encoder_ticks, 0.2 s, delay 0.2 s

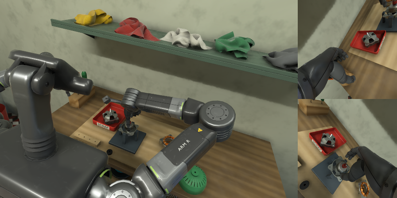R joints 125 32 -105 122 73 -66 77, 449 -36 150, 0 0 -100, 94 34 0, 58, tips 15 10 125, 23 84 126, 7 83 126, -10 40 66, -22 39 60. L joints 90 72 -64 105 94 -71 -2, 500 317 165, 0 0 -100, -82 57 0, 69, tips 15 -4 124, 21 -89 125, 4 -89 125, -13 -89 122, -27 -91 108. Torso joints 200. Base. Camera -126 -300 711, 79 24 -56, 36 -93 11
3470,2415,855,3436,2875,1299,2920,58,15,10,125,23,84,126,7,83,126,-10,40,66,-22,39,60,3072,2864,1318,3243,3112,1239,2028,69,15,-4,124,21,-89,125,4,-89,125,-13,-89,122,-27,-91,108,200,0,0,2048

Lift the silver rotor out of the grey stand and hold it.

3431,2409,835,3446,2815,1307,2952,58,15,10,125,24,83,126,7,83,126,-10,40,66,-21,39,60,3072,2864,1318,3243,3112,1239,2028,70,15,-5,124,21,-89,125,4,-89,125,-12,-89,122,-28,-92,108,200,0,0,2048
